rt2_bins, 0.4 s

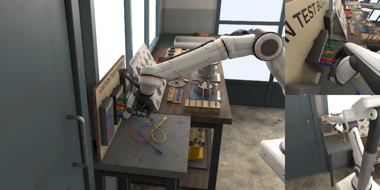R 759 -236 97, 51 -5 -86, -46 -86 -22, 4, tips 24 49 154, 25 86 157, 9 61 104, -14 59 92, -31 56 84. Base. Camera 868 905 724, -14 -90 -41, -99 16 -1

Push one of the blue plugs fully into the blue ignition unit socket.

0 128 128 128 128 128 128 254 128 131 128 128 125 128 128 128 130 128 127 129 128 128 128 128 128 128
